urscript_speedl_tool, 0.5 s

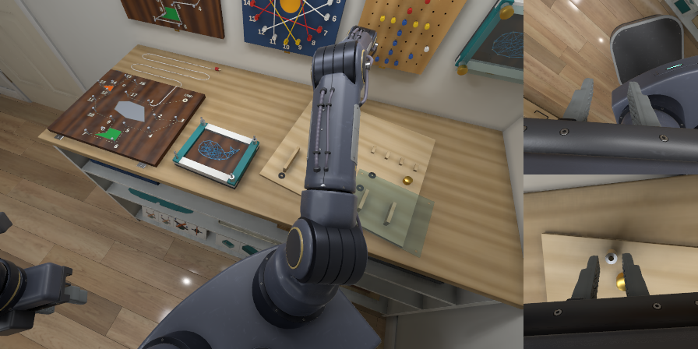R 287 633 724, 4 99 13, 93 1 -36, 26. L -327 468 42, 0 100 0, 96 0 28, 40. Base. Head -36 58. Camera 690, 0 85 53, 100 0 0

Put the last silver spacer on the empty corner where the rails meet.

speedl(in_tool([-0.002, 0.001, 0.004, 0.00, 0.00, 0.00]), a=5) # right
rq_move(194) # right
speedl(in_tool([0.000, 0.000, 0.000, 0.00, 0.00, 0.00]), a=5) # left
rq_move(161) # left
set_base([0.000, 0.000, 0.000])
set_head([0.00, 0.00])
